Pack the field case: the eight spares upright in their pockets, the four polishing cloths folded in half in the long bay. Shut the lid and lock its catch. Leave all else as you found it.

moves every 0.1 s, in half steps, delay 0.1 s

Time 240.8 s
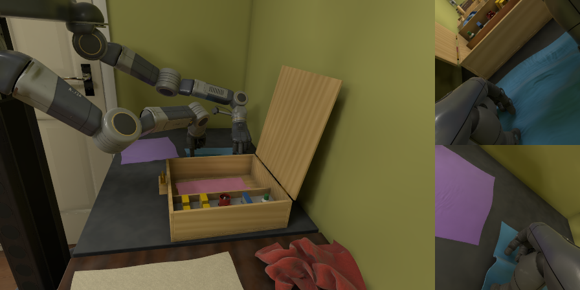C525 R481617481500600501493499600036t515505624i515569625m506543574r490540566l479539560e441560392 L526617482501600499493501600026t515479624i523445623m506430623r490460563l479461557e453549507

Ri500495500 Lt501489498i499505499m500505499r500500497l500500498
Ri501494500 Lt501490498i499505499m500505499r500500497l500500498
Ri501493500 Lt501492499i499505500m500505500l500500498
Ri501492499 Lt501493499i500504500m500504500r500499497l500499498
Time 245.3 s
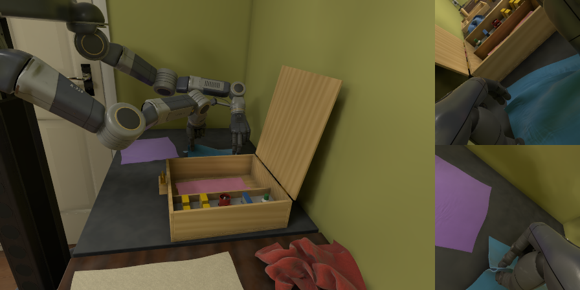C525 R480607481500600500490500600002t514525624i519539621m506545563r490543556l478542551e444556391 L524607481501600500491500600067t515494624i523413625m506413626r490460566l479461559e449550513

L494504492t500511500i500489500m500488499e503496501
L493506490502498499500m500490500
L492510489
L492512489501498502500
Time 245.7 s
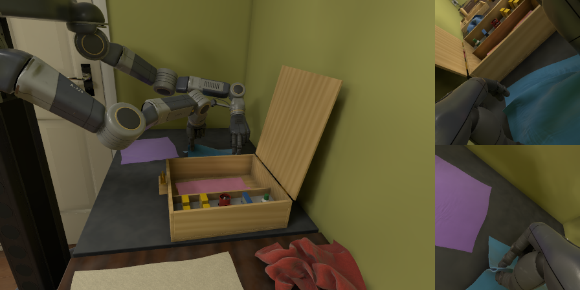C525 R480607481500600500490500600002t514525624i519539621m506545563r490543556l478542551e444556391 L523608479501600500491500600086t515504624i523403625m506403625r490460566l479461559e448550514

L493512490
L495512494
L495508496
L496504497
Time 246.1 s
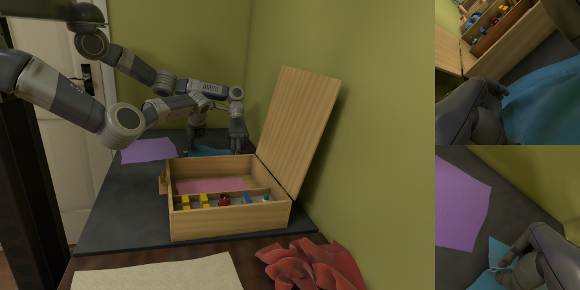C525 R480607481500600500490500600002t514525624i519539621m506545563r490543556l478542551e444556391 L522612478500600500490500600089t515505624i523402625m506401625r490460566l479461559e448552513

hold
hold
hold
L497500499
L497504499
